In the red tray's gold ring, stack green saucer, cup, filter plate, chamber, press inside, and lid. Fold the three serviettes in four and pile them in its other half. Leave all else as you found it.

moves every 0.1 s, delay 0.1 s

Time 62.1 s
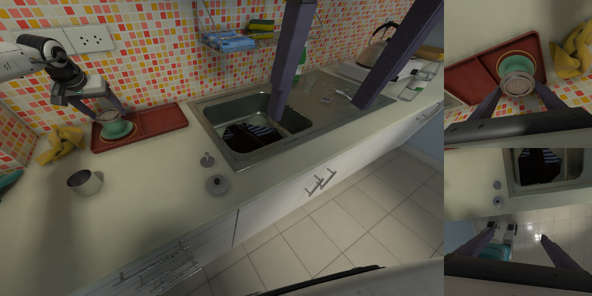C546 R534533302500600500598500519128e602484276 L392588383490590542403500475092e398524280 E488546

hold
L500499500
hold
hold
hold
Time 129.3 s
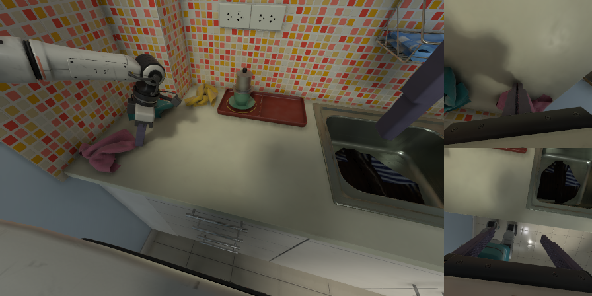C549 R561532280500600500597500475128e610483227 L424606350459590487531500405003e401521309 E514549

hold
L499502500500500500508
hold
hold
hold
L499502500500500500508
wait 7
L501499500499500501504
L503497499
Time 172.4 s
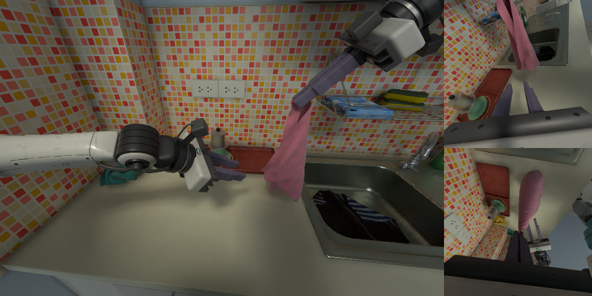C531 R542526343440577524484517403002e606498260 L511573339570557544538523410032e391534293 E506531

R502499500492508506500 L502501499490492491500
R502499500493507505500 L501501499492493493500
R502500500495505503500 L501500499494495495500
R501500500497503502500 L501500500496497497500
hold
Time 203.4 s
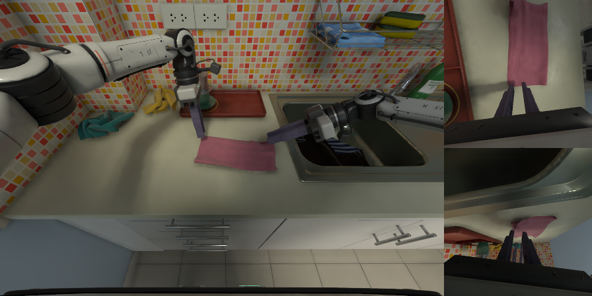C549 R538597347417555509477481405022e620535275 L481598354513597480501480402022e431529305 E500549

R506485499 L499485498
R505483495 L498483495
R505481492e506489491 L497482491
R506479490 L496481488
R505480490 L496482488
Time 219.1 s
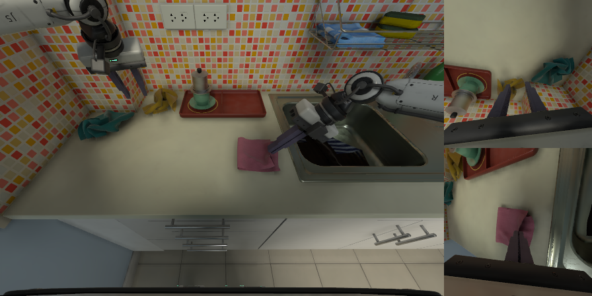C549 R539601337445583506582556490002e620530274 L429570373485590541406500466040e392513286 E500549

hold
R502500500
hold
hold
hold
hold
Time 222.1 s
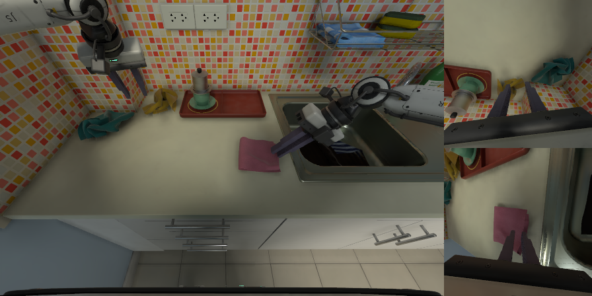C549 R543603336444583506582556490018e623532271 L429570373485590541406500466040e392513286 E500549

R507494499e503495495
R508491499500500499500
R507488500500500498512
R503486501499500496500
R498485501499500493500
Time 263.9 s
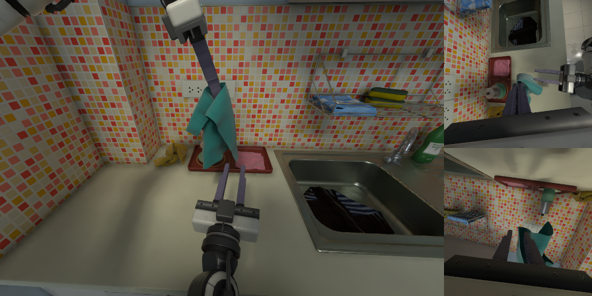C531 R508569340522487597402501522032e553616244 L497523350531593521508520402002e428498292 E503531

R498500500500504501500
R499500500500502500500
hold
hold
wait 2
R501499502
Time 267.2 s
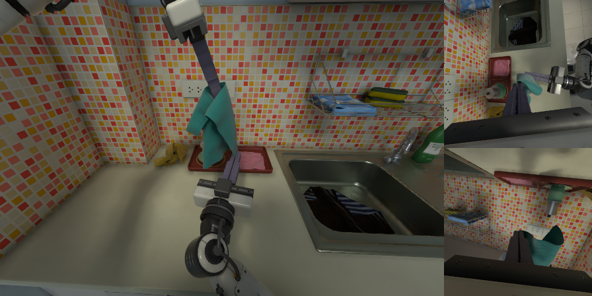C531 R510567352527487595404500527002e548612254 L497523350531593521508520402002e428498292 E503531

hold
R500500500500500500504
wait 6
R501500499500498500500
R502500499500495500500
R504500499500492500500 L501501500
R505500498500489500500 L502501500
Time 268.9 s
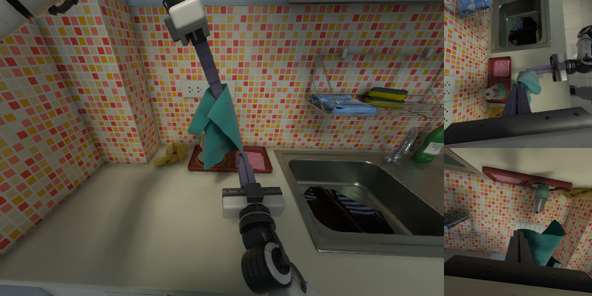C531 R514566349494488599400500494002e572613249 L498524350531593521508520402002e429498292 E503531

R507499494500483500500 L502501500
R508499493500483500500 L502501500e502497499
R507499494500483500500 L502501500e502496499
R507499495500483500500 L502501499
R507499495500483499500 L502502499
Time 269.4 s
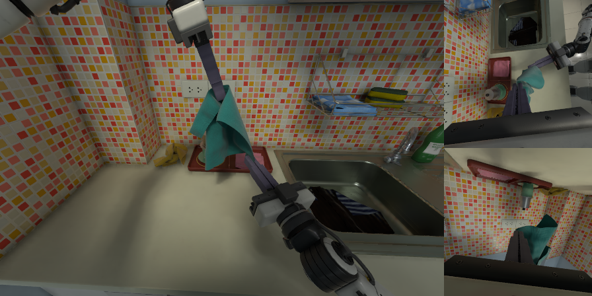C531 R518566345462488592408500462002e600603245 L499525350531593521508520402002e429498292 E503531

R506498497500483499500 L501502500
R506497499499482499500 L502502500
R506497500498482498500 L502502500
R506496500499483498500 L502503500
R507496500499483498500 L502503500
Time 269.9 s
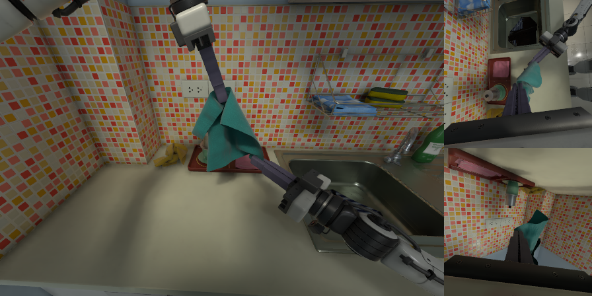C531 R522565344434490574425501434002e620583244 L500526350531593521508520402002e429498292 E503531

R507497499499483498500 L501502500
R507496499499483498500 L502502500
R507496499498483498500 L502502500
R508496499498483498500 L502503500
R508496499499483498500 L501503500
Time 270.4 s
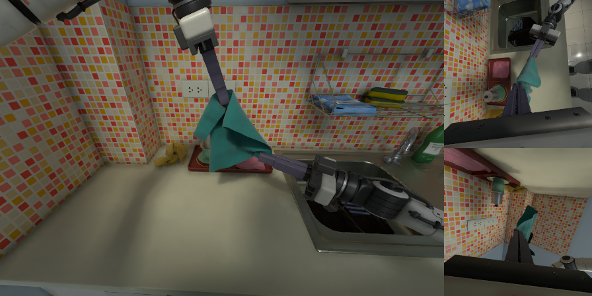C531 R526562344413494550450501413002e627564248 L501527350531593521508520402002e429499292 E503531

R506496498498485497500 L500503500
R505495498497487494500 L500503500499500500500
R504492499497491490500 L499503500499501499500
R504490501497494488500 L497503500
R503488502496496486500 L496504500499500498500
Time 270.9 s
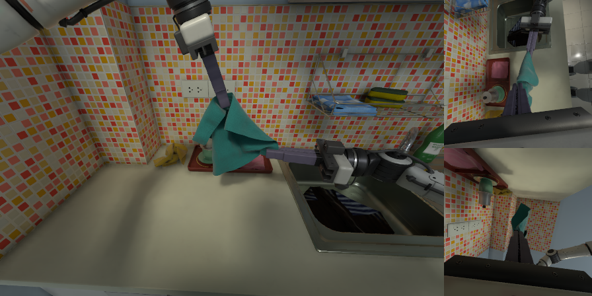C531 R530559344404507528472500404002e626556256 L501529350532593520507519402002e429500293 E503531

R503488502496498484500 L496505500499500498500
R503488502496499483500 L495505500499501498500
R503487502496499483500 L495504500499501498500
R503487501496499483500 L495504500499500498500
R504487501496499483500e490469512 L496505500499500498500
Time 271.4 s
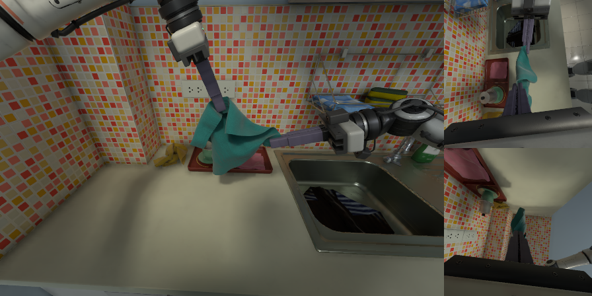C531 R531552345410538523476501403002e624542262 L499531350535592518507517402002e424502293 E503531

R504487502496499484500 L495505500499500498500
R504487502496500484500 L495505501499501498500
R504488501496500483500 L496505501499501498500
R504487501497500483500 L496505500499500498500
R503488502499500483500 L496506500499500498500
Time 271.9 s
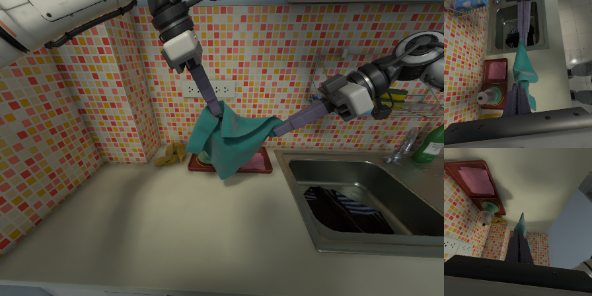C531 R534545346427566518477500403002e617526269 L496534350539591516507515401002e420505294 E503531

R502489502500501483500 L497506501499500498500
R502490502500502483500 L498507501499500498500
R502490501501502483500 L499507500499501498500
R501489501502502483500 L498507501499501498500
R501489502502502483500 L498507501499500497500
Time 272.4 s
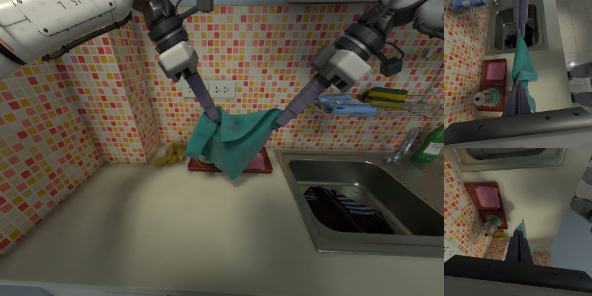C531 R535539346452586520475508403002e606512275 L495538351543589514507513401002e416508295 E503531

R502489502501502483500 L498508501
R502489502501502483500 L498508501499500498500
R502488502502502483500 L498507501499501498500
R502488502502502484500 L499507501499501498500
R502489501501502485500 L499506501499500498500
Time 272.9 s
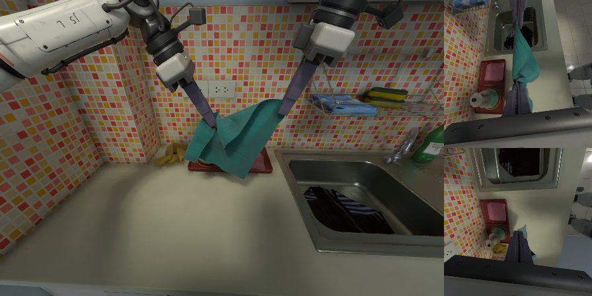C531 R536532348483596523476519405002e591499277 L494542351547588513507511401002e412512295 E503531

R502491501501501487500e476485499 L498506500
R502493501501501491500 L498504500500500499500
R501495501501501494500 L499503501
hold
hold
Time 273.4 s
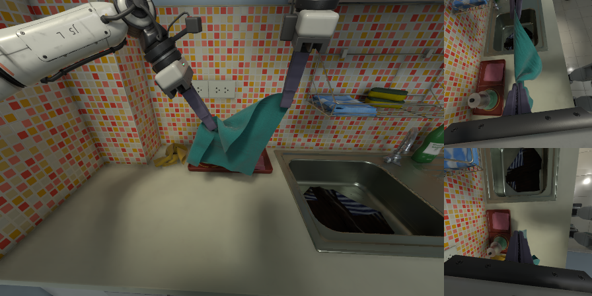C531 R537528348502597525477524406002e580493278 L493544352549587512507510401002e410514295 E503531

hold
hold
hold
hold
hold
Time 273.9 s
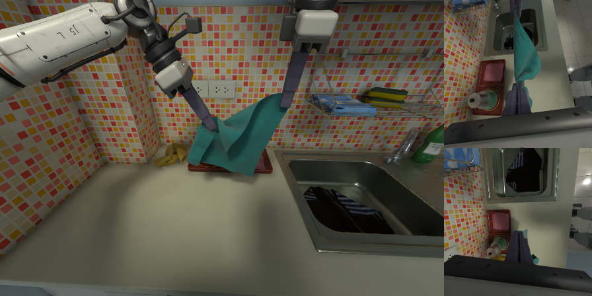C531 R537528348501597525477524406002e579493278 L493545352549587512507510401002e410514295 E503531

L500500499500500500530
hold
hold
hold
hold
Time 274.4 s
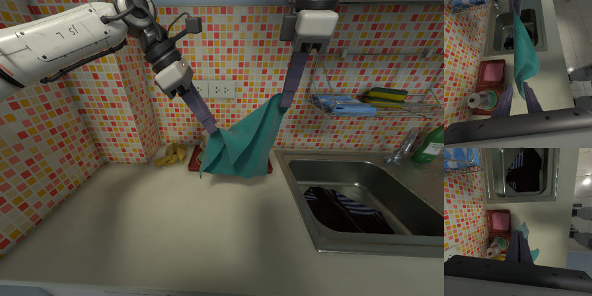C531 R537528348501597525477524406002e579493278 L493545352549587512507510401032e410514295 E503531

hold
hold
hold
hold
hold
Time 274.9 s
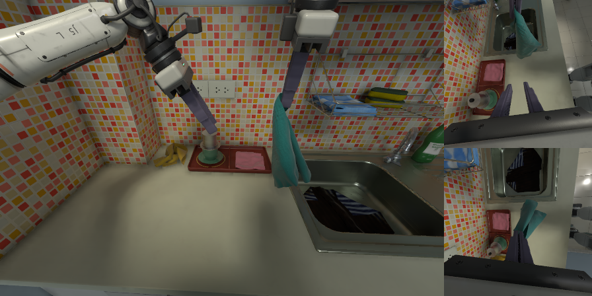C531 R537528348501597525477524406002e579493278 L493545352549587512507510401032e410514295 E503531

hold
hold
L499498501
L498495501
L496491500
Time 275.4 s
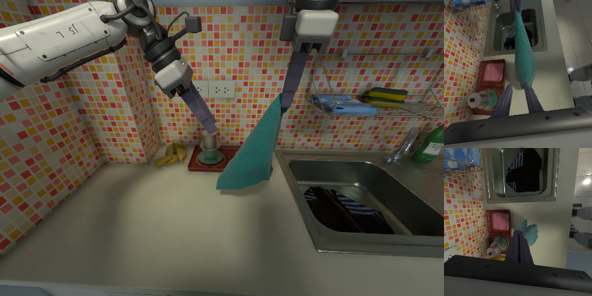C531 R537528348501597525477524406002e579493278 L493544352549587512507510401032e410514295 E503531

L494489500
L491486500
L491485500
L492485500
L493487500
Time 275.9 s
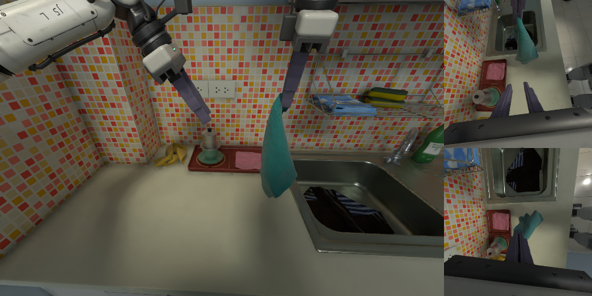C531 R537528348501597525477524406002e579493278 L489537352549587512507510401032e410511294 E503531

L495491500
L497495501
hold
hold
hold
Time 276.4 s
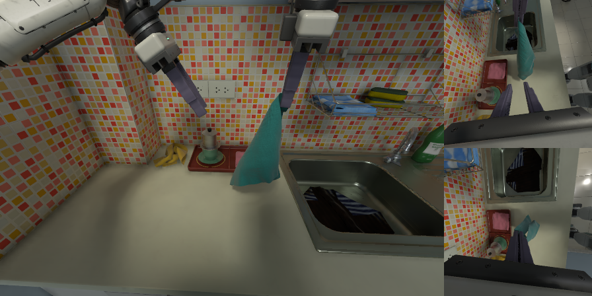C531 R537528348501597525477524406002e579493278 L487533352549587512507510401032e411510294 E503531

hold
hold
hold
hold
hold
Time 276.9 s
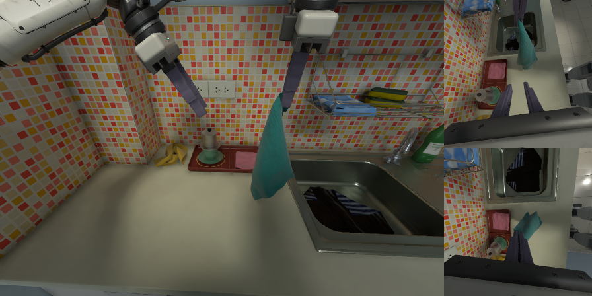C531 R537528348501597525477524406002e579493278 L487533352549587512507510401032e411510294 E503531

hold
hold
hold
hold
hold
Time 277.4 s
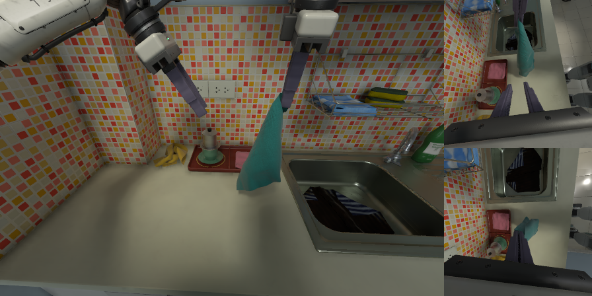C531 R537528348501597525477524406002e579493278 L487533352549587512507510401032e411510294 E503531

hold
hold
hold
hold
hold
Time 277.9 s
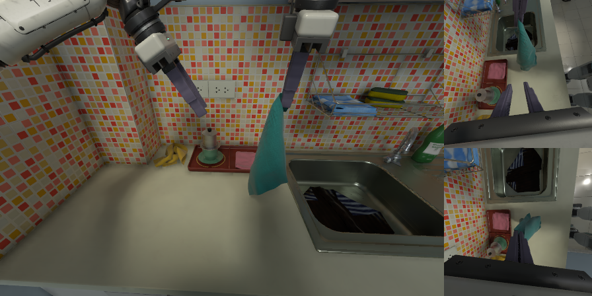C531 R537528348501597525477524406002e579493278 L487533352549587512507510401032e411510294 E503531

hold
hold
hold
hold
hold
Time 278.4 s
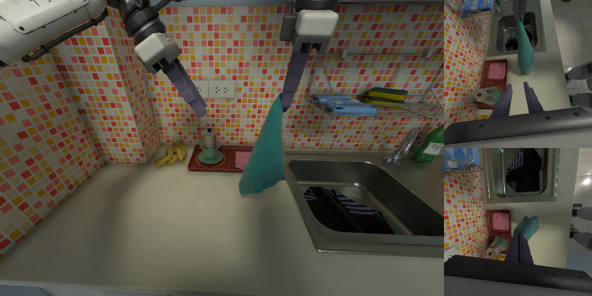C531 R537528348501597525477524406002e579493278 L487533352549587512507510401032e411510294 E503531

hold
hold
hold
hold
hold
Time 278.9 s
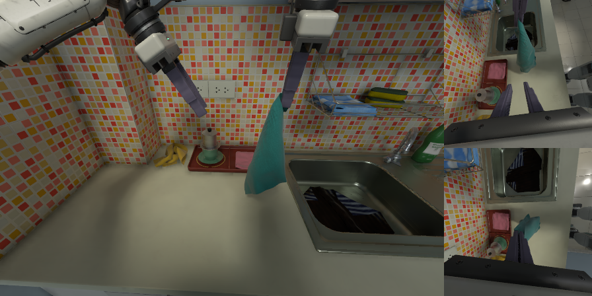C531 R537528348501597525477524406002e579493278 L487533352549587512507510401032e411510294 E503531

hold
hold
hold
hold
hold
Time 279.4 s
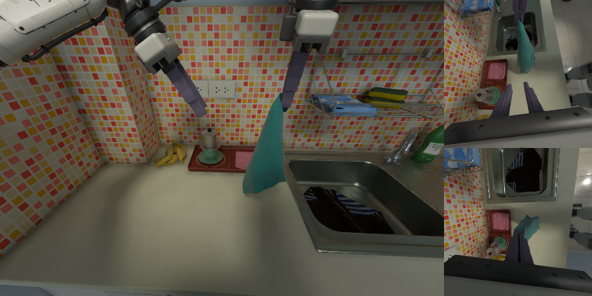C531 R537528348501597525477524406002e579493278 L487533352549587512507510401032e411510294 E503531

hold
hold
hold
hold
hold
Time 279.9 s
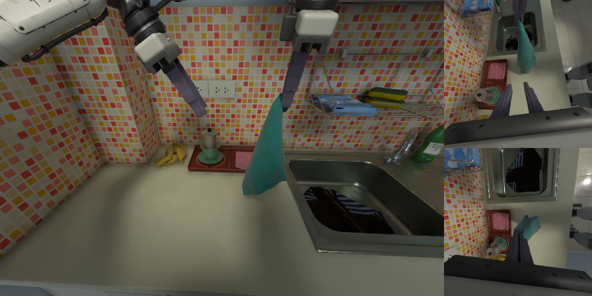C531 R537528348501597525477524406002e579493278 L487533352549587512507510401032e411510294 E503531

hold
hold
hold
hold
hold
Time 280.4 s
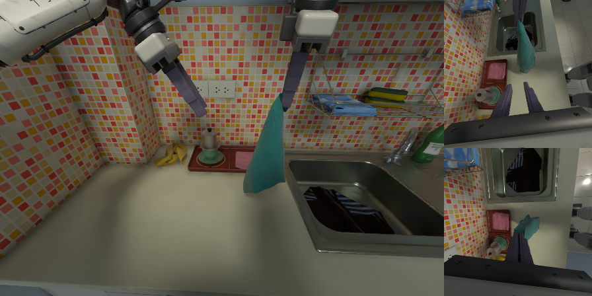C531 R537528348501597525477524406002e579493278 L487533352549587512507510401032e411510294 E503531

hold
hold
hold
hold
hold
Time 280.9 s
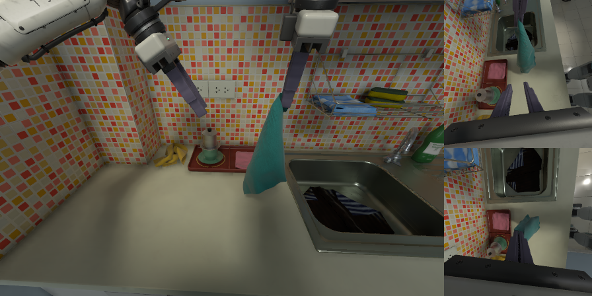C531 R537528348501597525477524406002e579493278 L487533352549587512507510401032e411510294 E503531

hold
hold
hold
hold
hold
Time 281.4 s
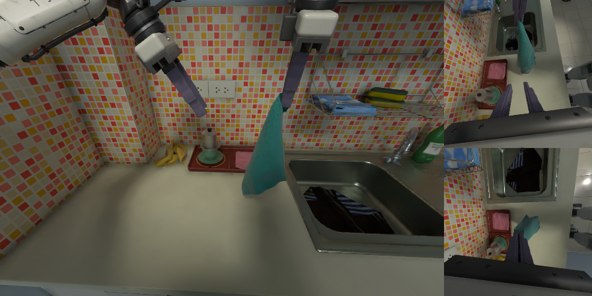C531 R537528348501597525477524406002e579493278 L487533352549587512507510401032e411510294 E503531

hold
hold
hold
hold
hold
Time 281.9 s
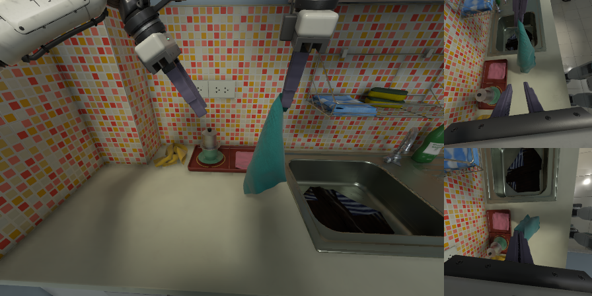C531 R537528348501597525477524406002e579493278 L487533352549587512507510401032e411510294 E503531

hold
hold
hold
hold
hold
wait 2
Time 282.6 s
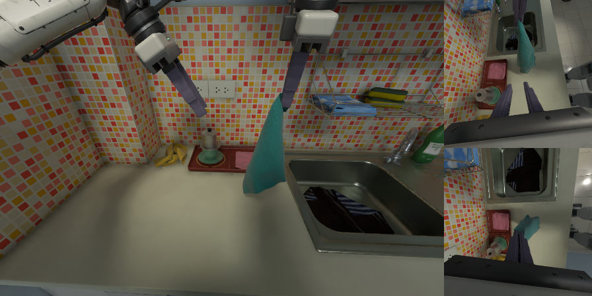C531 R537528348501597525477524406002e579493278 L487533352549587512507510401032e411510294 E503531

hold
hold
hold
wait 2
R500500500500501500500
R500500500500503501500 L501501500499500499500
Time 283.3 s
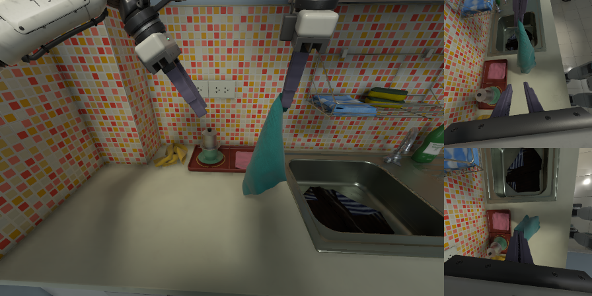C531 R537528348501597525477524406002e579493278 L487533352549587512507510401032e411510294 E503531

R500500500500506501500 L501502500
R501499501500508502500 L502503501499500499500
R501499501500510503500 L502505501499500498500
R501499500501513503500 L503506502499500497500
R501499501501515504500 L503506502499500497500
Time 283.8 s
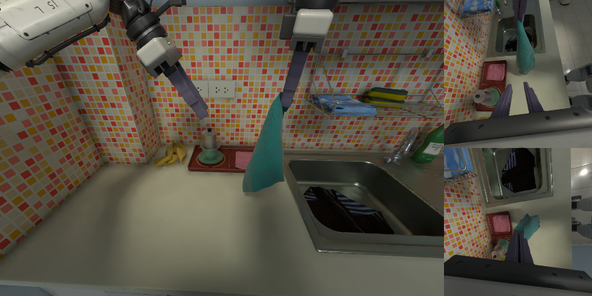C531 R537528348501597524463523410002e579493278 L488535352551585510508508401032e410511294 E503531

R501499501500516504500 L503506502499499497500
R501499501500517504500 L503507502499499497500
R500499501500517504500 L503507502499500497500
R500499500500517504500 L504507502499500497500
R501499500501517504500 L504507501499500497500
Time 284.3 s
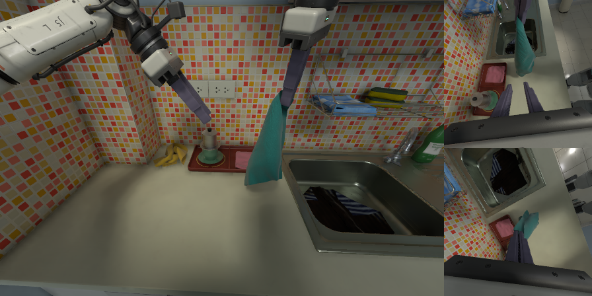C531 R538528349502597524435519427002e579492277 L490539354556583509509505401032e409515295 E503531

R501499500501517504500 L504507501499500497500
R501499500500517505500 L504506502499499496500
R500499501500517505500 L503507502498499496500
R500499501500517504500 L503507502498500497500
R500499501500516504500 L503507502499500497500
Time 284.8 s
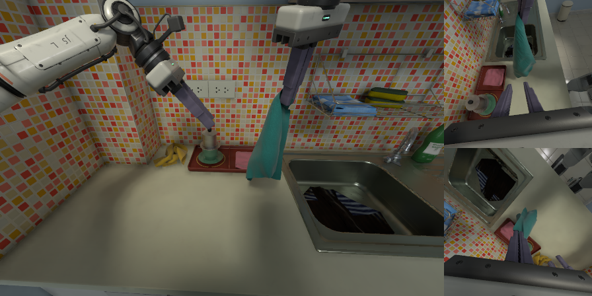C531 R538527349501597524413513452002e578491277 L492543354561579507510502400032e407519296 E503531

R501499501500516504500 L504507502499500497500
R501499501501517504500 L504507502499499496500
R501499500501517504500e499495496 L504507501500499496500
R501499500500517505500 L504508501500499496500
R501499501500517505500 L504508501500499496500
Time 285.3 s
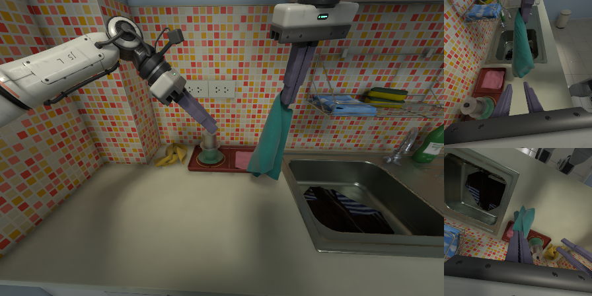C531 R539527349502597525402506483002e578490276 L494547355566575507511500401032e406523296 E503532

R502499501500517504500 L504508502500499495500
R501499501500517504500 L504508502501499495500
R501499500500517504500 L504508501501499495500e492506497
R502500501501517504500 L504508501501499495500e492506497
R501499501501517504500 L504508501501499496500e493510498
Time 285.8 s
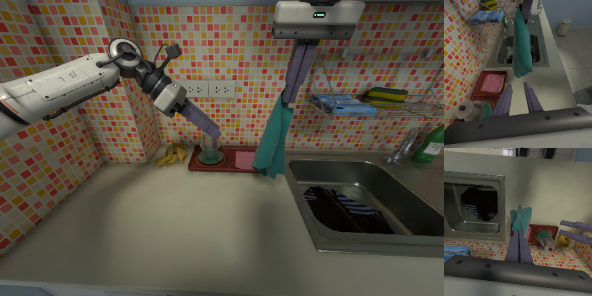C531 R539526350502597524401498516002e577489275 L496551356572568509513500401032e402527296 E503531

R501499500500517504500 L504508501500499496500e495511499
R501500500500516504500 L504508501500499495500e494510498
R501500501500516505500 L505509501501499495500
R501499501500517505500 L504508501501499495500
R502499501500517504500 L504508501501499495500
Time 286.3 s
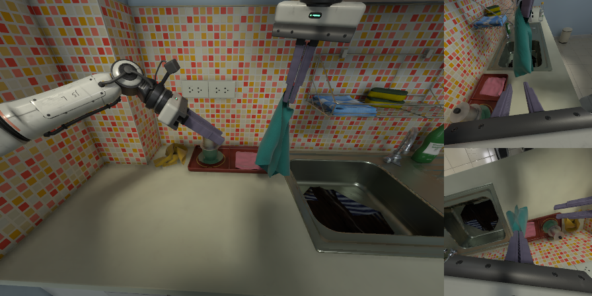C531 R540526350501597524412489546002e577489275 L499556357578562511515500401032e399533295 E503531

R501499501501517504500 L504508502501499495500
R501499500501517504500 L504508501501499495500
R501499500500517504500 L504507500500499495500
R501499501500517504500 L505507500500499496500
R501500501500517504500 L505507500501499496500
